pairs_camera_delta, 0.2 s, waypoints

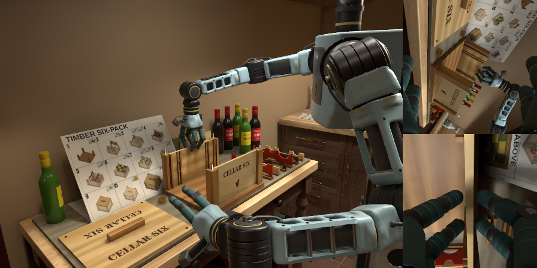R -36 49 1173, 2 96 29, -71 -19 67, 12, tips 19 -14 131, 19 14 131, -19 15 131, -19 -14 131. L -14 191 658, -40 8 91, -51 -85 -14, 112, tips 19 66 131, 19 -66 131, -19 -66 131, -19 66 131. Base. Camera 533, -3 -96 -27

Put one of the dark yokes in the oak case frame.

R: position x=+25 y=-34 z=-3 rotation rx=-0.3 ry=-6.8 rz=-1.5 grip=+6 thumb thumb_x=+0 thumb_y=-3 thumb_z=+0 index index_x=+0 index_y=+4 index_z=+0 middle middle_x=+0 middle_y=+2 middle_z=+0 ring ring_x=+0 ring_y=-4 ring_z=+0 | L: position x=+0 y=+0 z=+0 rotation rx=+0.0 ry=+0.0 rz=+0.1 | base forward=+0 left=+0 turn_left=+0.0
